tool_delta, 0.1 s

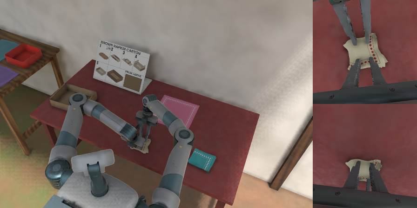R -54 1342 1051, -15 93 -32, 91 0 -42, 27. L -82 1342 985, 16 93 33, 91 0 -42, 27. Base. Camera 2158, 1 70 71, 100 -2 0

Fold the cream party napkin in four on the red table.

R502501508500500500501 L498499510500499500501
